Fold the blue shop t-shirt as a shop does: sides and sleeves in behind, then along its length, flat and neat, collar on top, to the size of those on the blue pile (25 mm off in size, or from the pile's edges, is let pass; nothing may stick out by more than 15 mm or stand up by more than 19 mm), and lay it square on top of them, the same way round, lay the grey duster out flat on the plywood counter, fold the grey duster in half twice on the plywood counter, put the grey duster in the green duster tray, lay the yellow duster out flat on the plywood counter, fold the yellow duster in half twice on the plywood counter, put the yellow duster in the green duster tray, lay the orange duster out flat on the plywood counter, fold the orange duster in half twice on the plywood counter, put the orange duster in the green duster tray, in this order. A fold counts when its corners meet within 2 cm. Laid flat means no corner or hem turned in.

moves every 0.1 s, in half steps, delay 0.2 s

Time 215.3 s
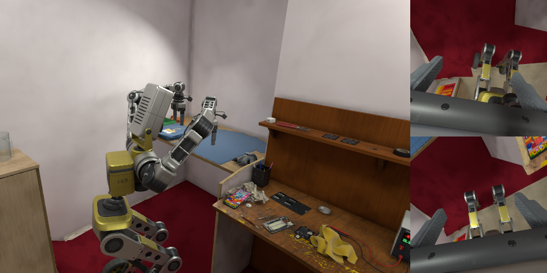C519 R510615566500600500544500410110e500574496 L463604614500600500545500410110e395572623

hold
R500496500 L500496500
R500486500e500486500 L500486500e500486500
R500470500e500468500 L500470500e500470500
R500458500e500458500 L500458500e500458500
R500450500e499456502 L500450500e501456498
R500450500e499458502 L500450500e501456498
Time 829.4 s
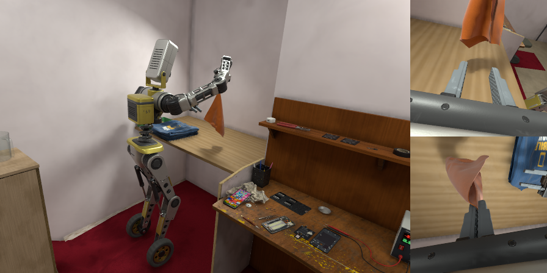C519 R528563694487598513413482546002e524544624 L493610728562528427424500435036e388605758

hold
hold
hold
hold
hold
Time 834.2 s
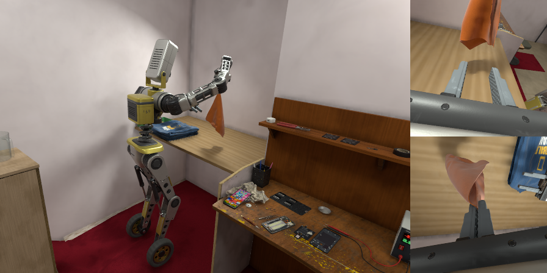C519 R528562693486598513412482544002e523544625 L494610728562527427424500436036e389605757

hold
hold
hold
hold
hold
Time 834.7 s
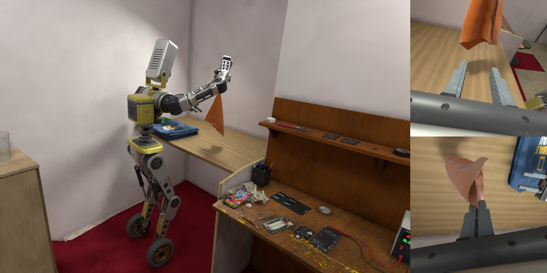C519 R528562693486598513412482544002e523544625 L494610728562527427424500436036e389605757

hold
hold
hold
hold
hold
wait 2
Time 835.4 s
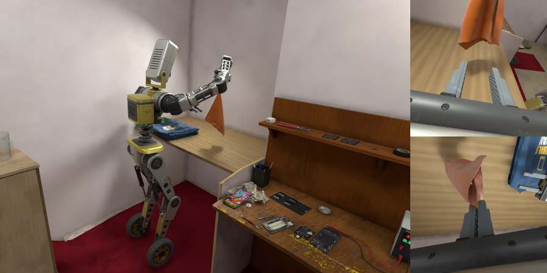C519 R528562693486598513412482544002e523544625 L494610728562527427424500436036e389605757

hold
hold
hold
hold
hold
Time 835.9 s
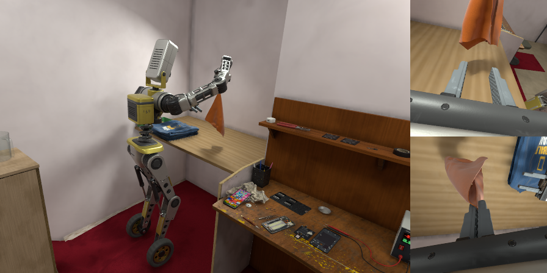C519 R528562693486598513412482544002e523544625 L494610728562527427424500436036e389605757

hold
hold
hold
hold
hold
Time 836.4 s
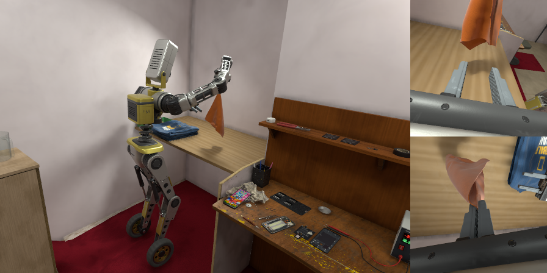C519 R528562693486598513412482544002e523544625 L494610728562527427424500436036e389605757

L500502481498500499500
L501504460495500496500
L504504453494500494500
L505504455494500494497
L506504460495500496500
L507504462495500496500
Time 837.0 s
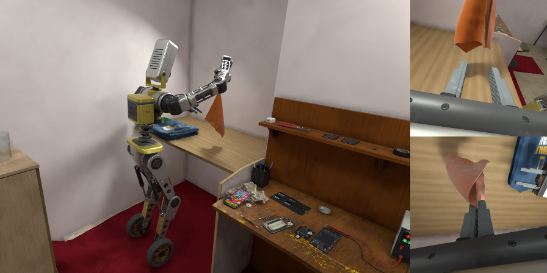C519 R528562693486598513412482544002e523544625 L494611721563524426424500436036e388608756

L507502462493500495500
L508504465495500496500
L509502467496500494500
L511502468495500496497e511508493
L511502470495500496500e513508494
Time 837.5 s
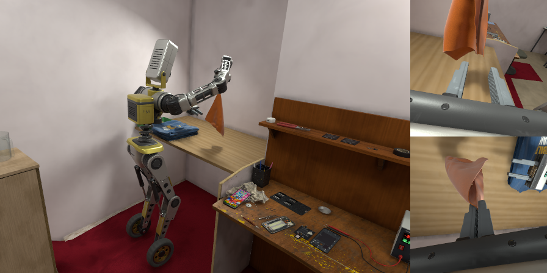C519 R528562693486598513412482544002e523544625 L496612710563517425424500435033e389612754

L512502472495500496500e513510494
L508502484e508508494
hold
hold
hold
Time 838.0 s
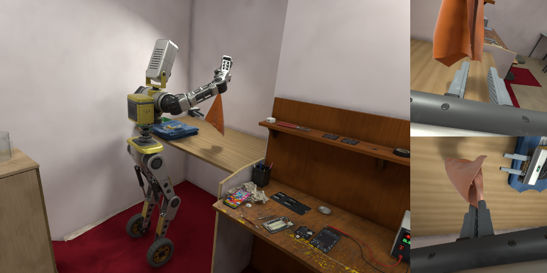C519 R528562693486598513412482544002e524544624 L499612703564512424424500436030e392615752

hold
hold
hold
hold
hold
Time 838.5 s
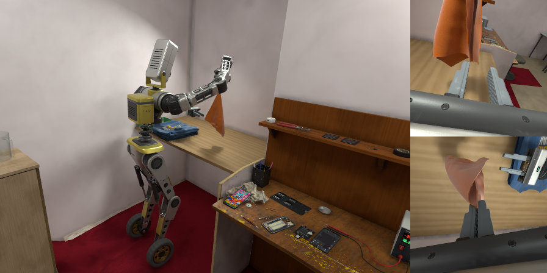C519 R528563693486598513412482544002e524544624 L499612703564512424424500435030e392615752

hold
hold
hold
L510504484
L519506471500500500497
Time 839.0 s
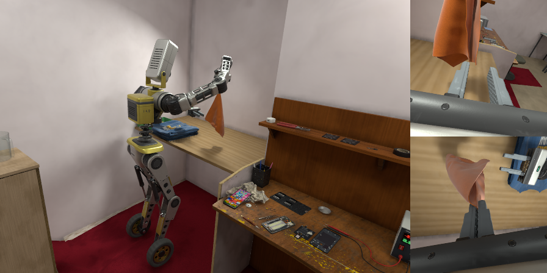C519 R528563693486598513412482544002e524544624 L499612703564512424424500435030e392615752

L524506468
L523506472
L520506473
L519504475
L518502479
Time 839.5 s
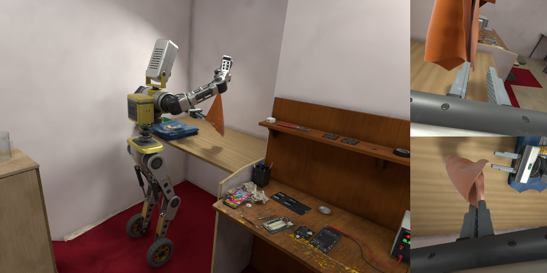C519 R528562693486598513412482544002e524544624 L504613696564512424424500436027e397616750

L517502483
L510502489
hold
hold
hold
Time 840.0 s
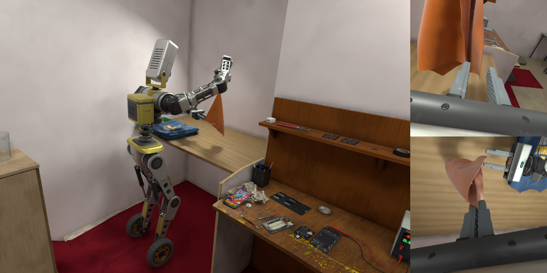C519 R528563693486598513412482544002e524544624 L507614691564512424424500436027e402618749

hold
L497500497500500500495
L494502494500500500490e496496505
L494502492
L496500492
L501500490
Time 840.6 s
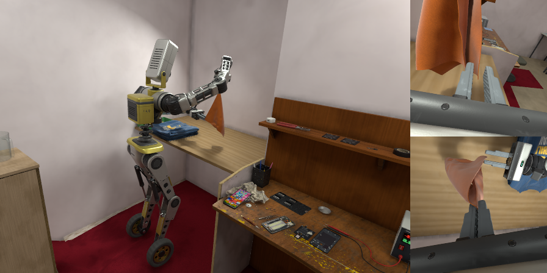C519 R528563693486598513412482544002e524544624 L507614691564512424424500435017e402617749

L506502489
L508502488
L510502491
hold
hold
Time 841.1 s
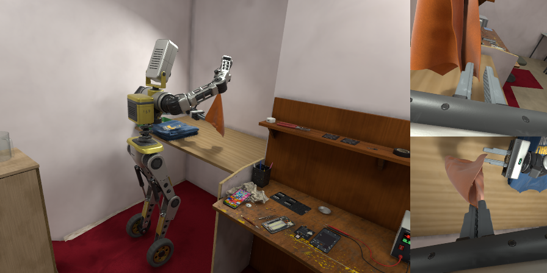C519 R528562693486598513412482544002e524544624 L507615688564512424424500435017e403617749

L500500500500500500497
L500500500500500500483
hold
hold
hold
